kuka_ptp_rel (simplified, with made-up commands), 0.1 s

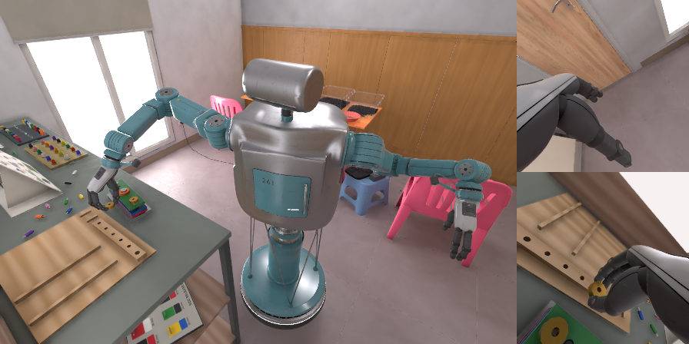R joints 83 120 -80 121 75 -46 33, 357 -563 94, 0 0 -100, 93 -37 0, 22, tips 15 28 124, 24 65 125, 6 65 125. L joints -42 19 88 124 90 -88 -37, 145 540 49, 0 0 -100, -100 0 0, 96, tips 15 12 123, 21 -106 124, 4 -106 125. Torso joints 216. Base. Camera 837 151 676, -79 -27 -56, -31 95 -1

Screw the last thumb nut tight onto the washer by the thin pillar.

R: PTP_REL {A1 1.16, A2 1.33, A3 -1.17, A4 -2.61, A5 7.63, A6 0.82, A7 -12.18}
R: GRIP(7.3)
